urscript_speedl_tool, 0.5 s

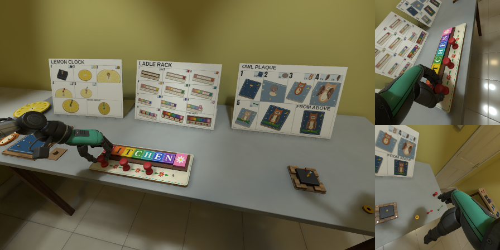R 474 225 183, 0 100 -1, 84 1 54, 96, tips 15 -12 123, 21 106 124, 4 106 125, -13 107 122, -28 104 102. L -328 437 358, -4 100 2, -86 -2 -52, 20, tips 16 -29 124, 25 -64 125, 5 -63 124, -11 -43 55, -22 -42 50. Base. Head 11 32. Camera 495, -2 63 77, 100 3 0

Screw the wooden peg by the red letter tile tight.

speedl(in_tool([0.000, 0.000, 0.000, 0.00, 0.00, 0.00]), a=5) # right
rq_move(0) # right
set_thumb([0.000, 0.000, 0.000]) # right
set_index([0.000, 0.000, 0.000]) # right
set_middle([0.000, 0.000, 0.000]) # right
set_ring([0.000, 0.000, 0.000]) # right
set_little([0.000, 0.000, 0.000]) # right
speedl(in_tool([-0.002, 0.001, -0.028, 0.00, 0.00, -0.03]), a=5) # left
rq_move(148) # left
set_thumb([-0.005, 0.030, 0.001]) # left
set_index([0.000, -0.025, 0.002]) # left
set_middle([0.001, -0.030, 0.003]) # left
set_ring([0.002, 0.006, 0.006]) # left
set_little([0.001, 0.004, 0.006]) # left
set_base([0.000, 0.000, 0.000])
set_head([0.00, 0.00])
